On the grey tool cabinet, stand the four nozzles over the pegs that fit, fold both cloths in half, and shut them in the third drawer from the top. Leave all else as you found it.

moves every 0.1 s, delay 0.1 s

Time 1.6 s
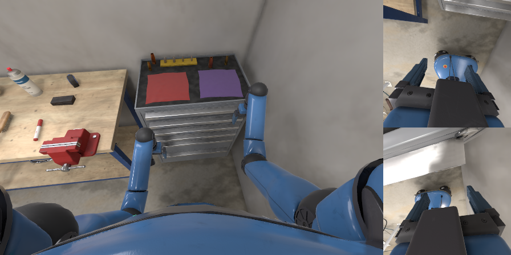C557 R569673373500600500600500504094e558639298 L448697331500600500600500504094e443653253

hold
R500497500 L500497500
R500491500e500491500 L500490500e500491500
R500482500e500482500 L500482500e500482500
R500476499e500478500 L500477500e500478500
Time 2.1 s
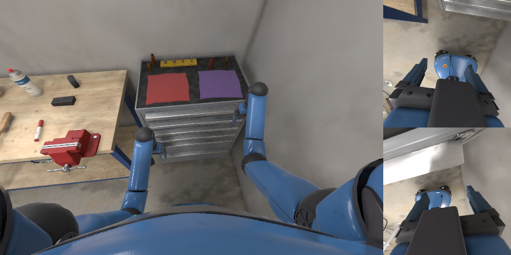C557 R569672373500600500600500504094e558639298 L448696331500600500600500504094e443653253

R500474499e500479501 L500474499e500479501
R500477500e500479501 L500477500e500480501
R500480500e500480500 L500480500e500480500
R500482500e500480499 L500482500e500480500
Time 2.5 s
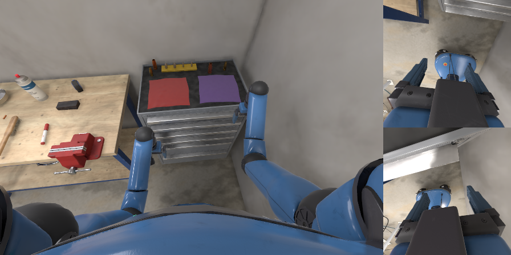C557 R569671373500600500600500504094e558639299 L448695332500600500600500504094e443653253

R500486500e500481498 L500486500e500480499
hold
hold
hold
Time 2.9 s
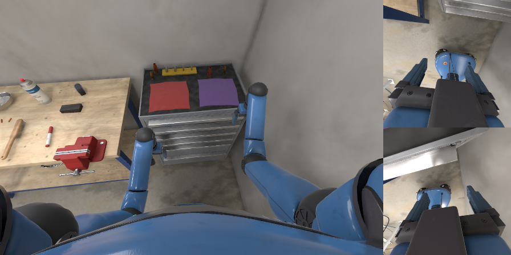C557 R569673373500600500600500504094e558639299 L448697332500600500600500504094e443653253

hold
hold
R494498499505500500492 L504490513505501500493
R489496497511501500480 L508480527510502500483
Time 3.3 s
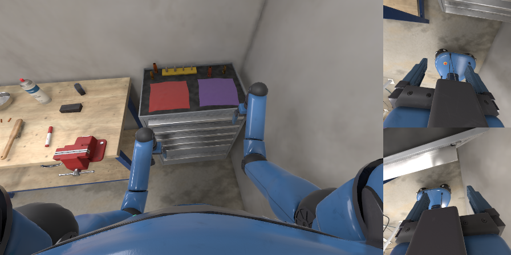C557 R568672373500600503600500504094e557640297 L448695334500600503600500504094e443653254

R486495496514501500500 L510473535513502500500
R484495497516501501468 L512469541515502500473
R483494497517502501500 L513467544516503500500
R481493495518501501472 L513467545517503500489
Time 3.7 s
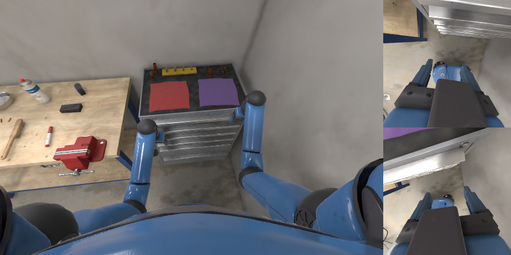C557 R561670372500596527600500502065e554647284 L454682352500597525600500500067e445652262

R478490490517500501500 L513467544516503500500
R474486483516498501500 L513467543513503500495
R471483474512495501500 L513468542509504500500
R469481467508493501500 L513470542505504500500
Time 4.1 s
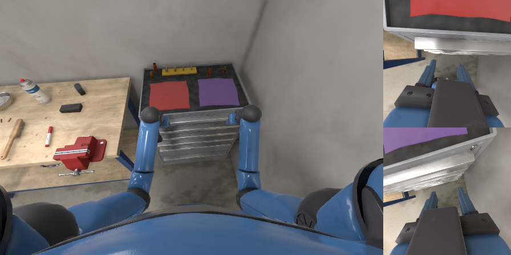C557 R550664364497588548600500505052e551652267 L460668371502590543600500494054e447648275

R469480465505493501500 L514471542500504500500
R470480465503492500497 L514472542497505500500
R470480465502492500497 L514473541495505500500
R471481465502492501500 L514474539494505500500
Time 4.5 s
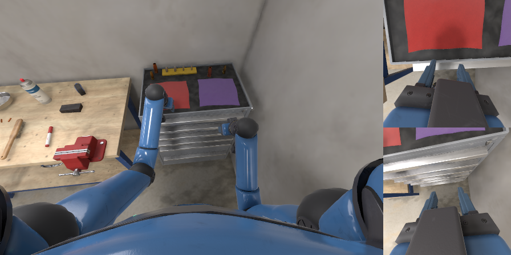C557 R536655349491584553599500517052e550653254 L466655390505592539599500488054e451637296

R476484470502493501500 L512477532495504501500
R482489478502495501500 L508482524497503501500
R490494488 L504490512499502500500
L501497503
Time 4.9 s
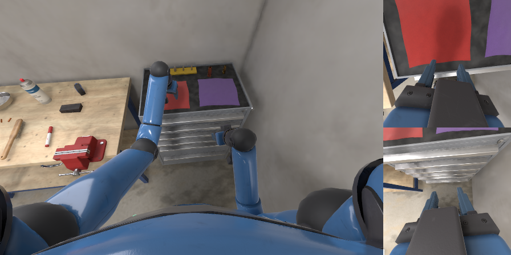C557 R528649339486582555597500524049e551653248 L470648401506594534598500483054e454626309

hold
L500500500
hold
hold
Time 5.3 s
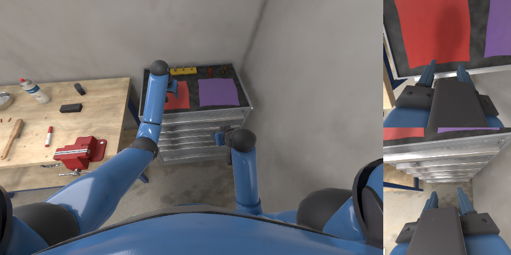C557 R528650339486582555597500524049e551653248 L470648401506594534598500483054e454626309

hold
B502499499
B506497498
B510495497
B514494496
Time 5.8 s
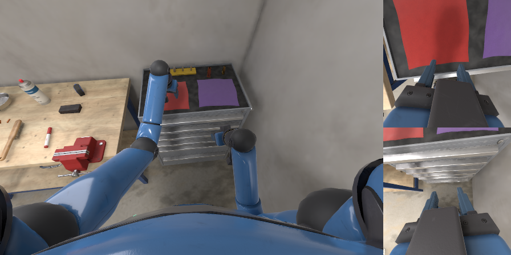C557 R528649339486582555597500524049e551653249 L470648401506594534598500483054e454626310

B518492495
B522490494
B524489493
B527488492
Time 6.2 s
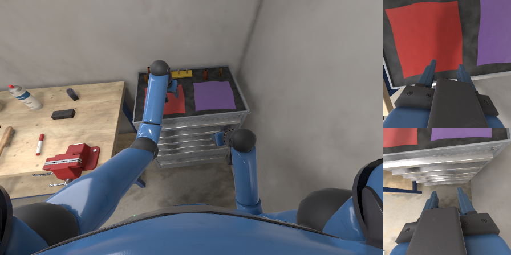C557 R528649339486582555597500524049e550653247 L470648401506594534598500483054e453626308

B530486492
B532485491
B533484490
B534484490
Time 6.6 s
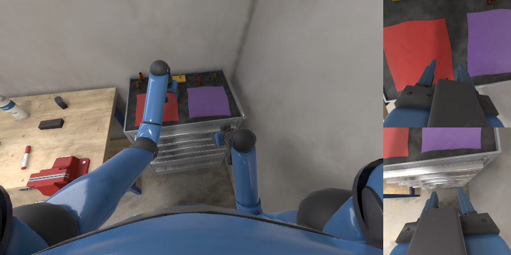C557 R528649339486582555597500524049e551653248 L470648401506594534598500483054e454626309

B535484490
B536484490
B536483490
B535483490
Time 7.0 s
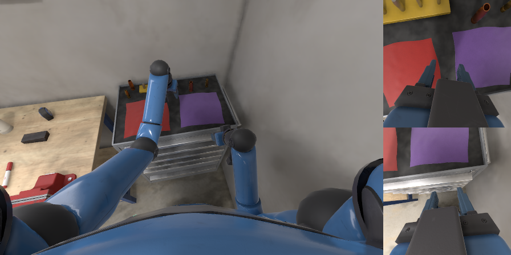C557 R528649339486582555597500524049e551653248 L470648401506594534598500483054e454626309

B533485490
B531486491
B529486492
B527487492
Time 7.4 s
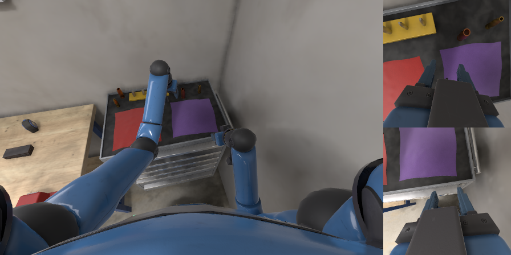C557 R528650339486582555597500524049e551653247 L470648401506594534598500483054e454626309

B524489493
B521491494
B518492495
B514493496
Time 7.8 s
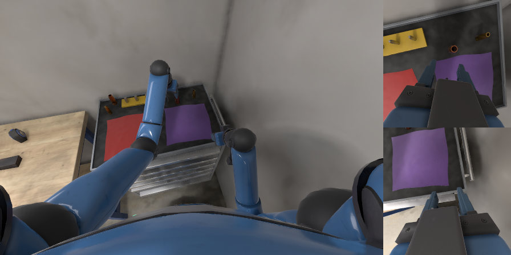C557 R528650339486582555597500524049e551653247 L470648401506594534598500483054e453626309

B510495497
B506498498
hold
hold
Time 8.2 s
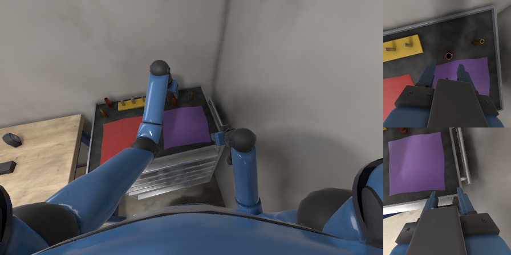C557 R528650339486582555597501524049e550653247 L470648401506594534598500483054e453626309

hold
hold
hold
L502511505
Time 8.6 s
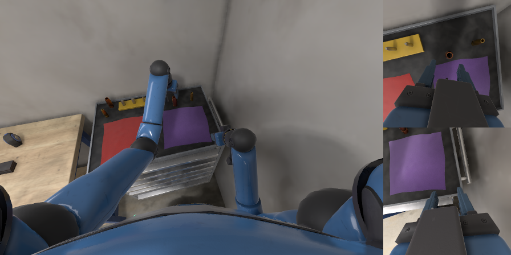C557 R528649339486582555597500524049e551653248 L470648401506594534598500483054e454626309

L504521509
L504526511
L503527511
L503525510
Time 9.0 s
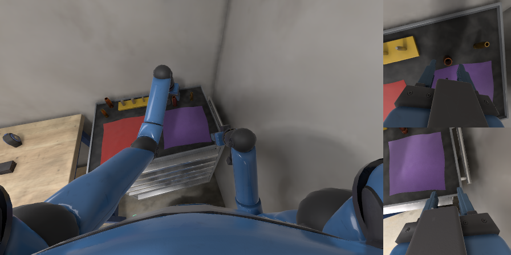C557 R528649339486582555597500524049e551653248 L471659405506594534598500483054e454625310

L502522508
L502519507
L501516506
L500508503
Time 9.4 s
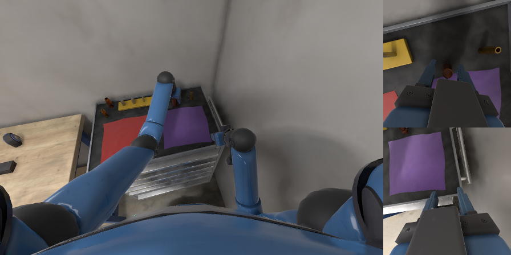C557 R528650339486582555597500524049e551653248 L472667408506594534598500483054e454624311

L500502501
L500500500
L500500499500500500460
L500500499500500500460
L500500500500500500460
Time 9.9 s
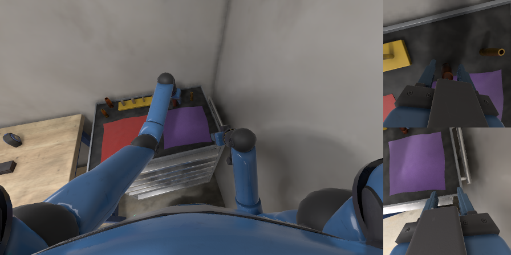C557 R528650339486582555597500524049e551653248 L472668409506594534598500483054e454624311

hold
L500499500500500500460
L500499499500500500472
hold
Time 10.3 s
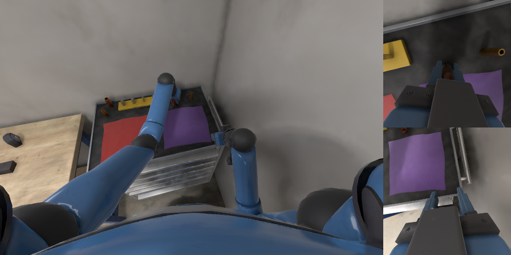C557 R528650339486582555597500524049e551653248 L472669409506594534598500483026e454624311

hold
L500499500
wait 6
L499484499
L497470500
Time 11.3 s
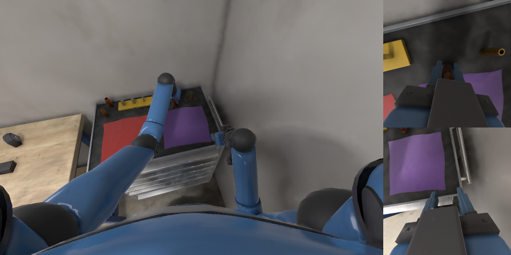C557 R528650339486582555597500524049e551653248 L472668409506594534598500483026e454624311

L488463500500498500500
L477464499500496500500
L464475499500494500500
L454488499499493500500
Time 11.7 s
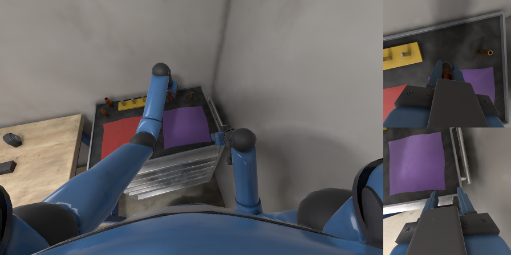C557 R528650339486582555597500524049e551653248 L465653409505594535599500487026e450622313

L450496498499492500500
L450499499500491500500
L450500498500491501500
L450499498500492501500
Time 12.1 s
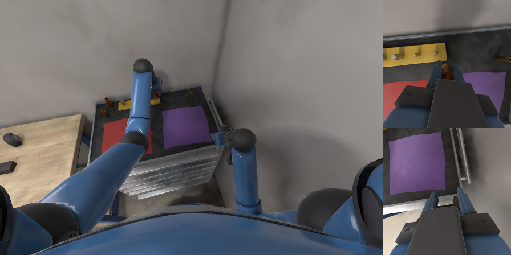C557 R528650339486582555597500524049e551653248 L443651408500594534600500500026e442623313

L451499498500492500500
L451499499500491500500
L450499499500491500500
L450499498500492500500
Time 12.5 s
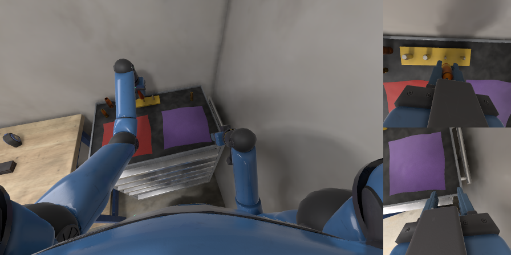C557 R528649339486582555597500524049e551653248 L420651408496594534599500513026e432622313

L451499498500492501500
L453499498500492501500
L462500498501493500500
L474502499501495500500
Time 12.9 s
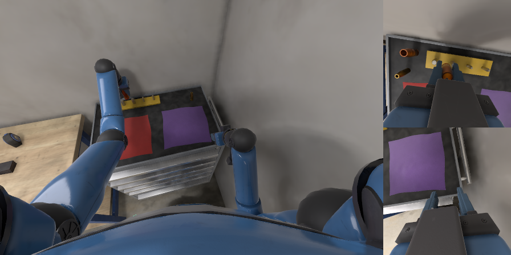C557 R528650339486582555597500524049e551653248 L399651407492594533597500525026e423619314

L487501499
hold
hold
L501499500
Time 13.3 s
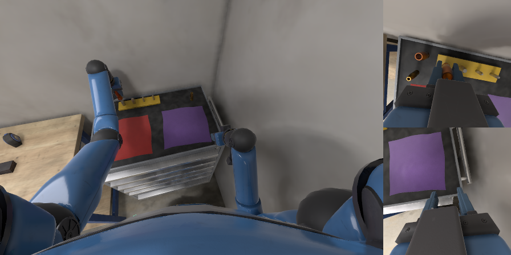C557 R528650339486582555597500524049e551653248 L394652407491594533596500528026e422618314

hold
hold
L501507500
L503514499
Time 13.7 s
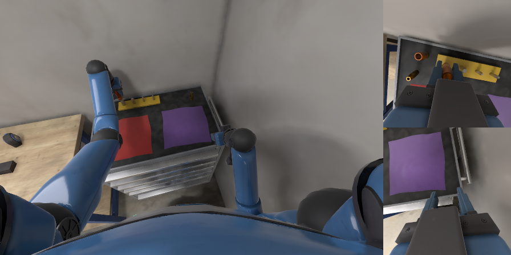C557 R528649339486582555597500524049e551653248 L394653407491594533596500527026e422619314

L502517499
L501518499
L500521499
L500521500
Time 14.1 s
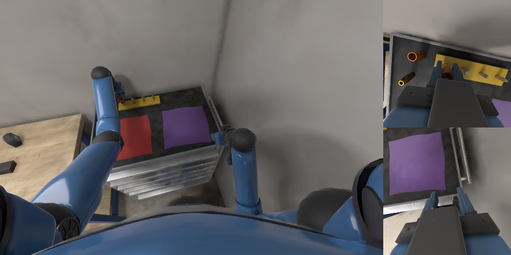C557 R528649339486582555597500524049e551653248 L395662407490594533596500527026e423621312

L500512500
hold
hold
L500501500499500500516
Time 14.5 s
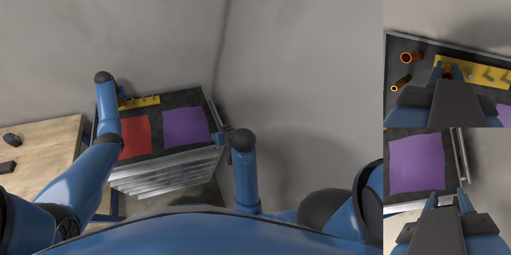C557 R528649339486582555597500524049e551653248 L395665407490594533596500527026e423621312

hold
L500501499500500500500
hold
hold
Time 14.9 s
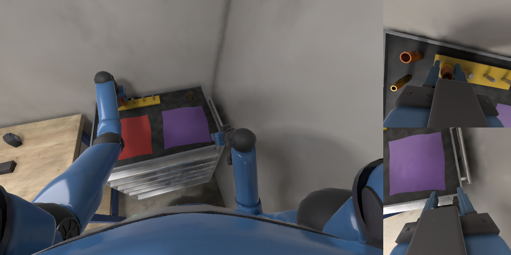C557 R528650339486582555597500524049e551653248 L395666407491594533596500527042e423621311

hold
L501491498
L502478493
L503466487
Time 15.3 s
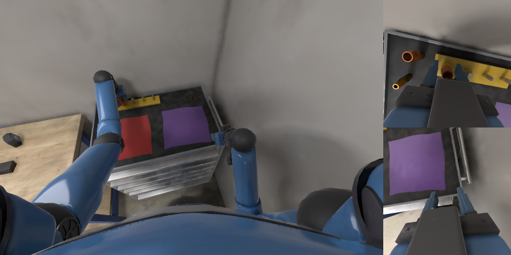C557 R528650339486582555597500524049e551653248 L395661405490594533596500527042e423622311

L502458482500499500500
L493461477500497500500
L478473470499494500500
L467490467499492500503
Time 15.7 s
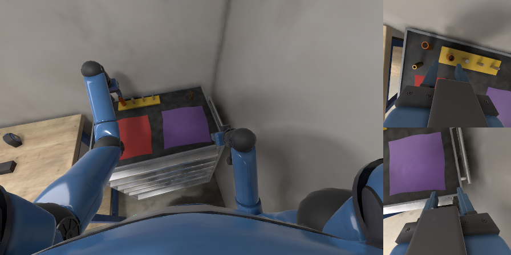C557 R528650339486582555597500524049e550653248 L391645395489594533595500532042e421625308

L463507467499491500500
L466515470500492500506
L474515477500494500500
L485511486499496500500
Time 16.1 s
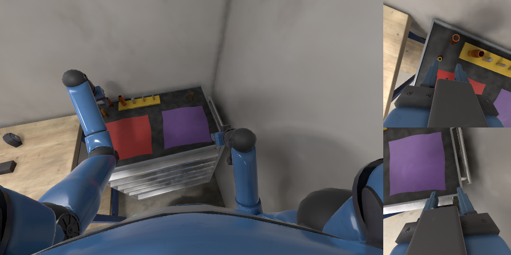C557 R528649339486582555597500524049e551653248 L377650383485594531590500543042e417630300

L494505494
hold
hold
hold
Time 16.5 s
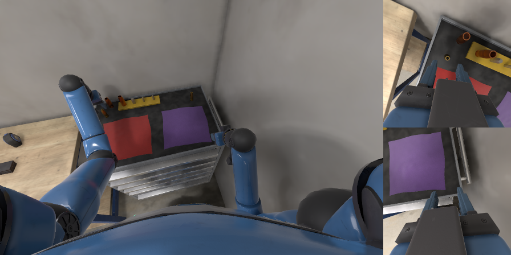C557 R528650339486582555597500524049e551653248 L375651381485594530590501544048e416631299

L500499500
hold
hold
hold
L499510504501500500500
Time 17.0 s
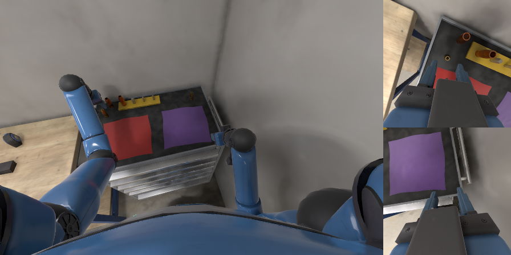C557 R528649339486582555597500524049e551653248 L376651381485594530590501544048e416631299

L497520507
L496524508
L496524508
L496522507
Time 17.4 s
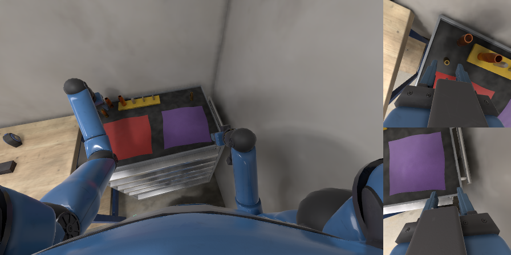C557 R528649339486582555597500524049e551653248 L374658384485594531590500544048e416631299

L497520506
L497517506
L498515505
L499508503
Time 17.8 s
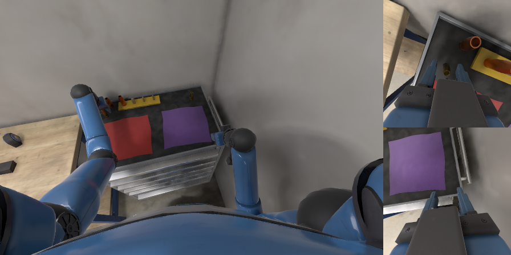C557 R528649339486582555597500524049e551653248 L373669387485594531590500544048e416631299

hold
hold
L500500499500500500460
L500500499500500500460
L500500500500500500460
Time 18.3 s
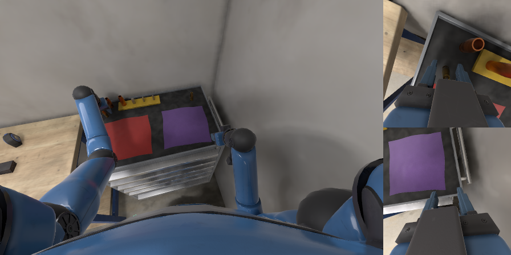C557 R528650339486582555597500524049e551653248 L372670388485594531590500544048e416631299

hold
L500499500500500500460
hold
hold
